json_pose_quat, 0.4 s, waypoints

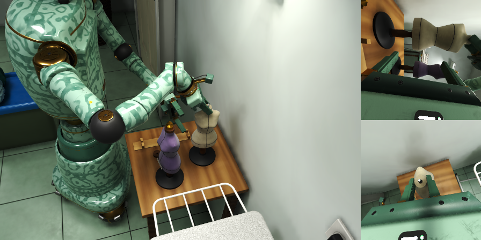R 574 -244 292, 58 8 -81, 14 -99 0, 30. L 489 -170 135, 44 -90 -6, -11 -12 99, 110. Base. Camera 428 -1039 1093, 4 68 -74, 100 -3 3
{"right": {"position": [0.574, -0.244, 0.292], "rotation": [0.023, -0.949, -0.065, -0.308], "gripper": 0.030}, "left": {"position": [0.489, -0.170, 0.135], "rotation": [0.652, 0.721, 0.110, 0.206], "gripper": 0.110}, "base": [0.000, 0.000, 0.000]}

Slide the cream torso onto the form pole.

{"right": {"position": [0.573, -0.244, 0.292], "gripper": 0.062}}
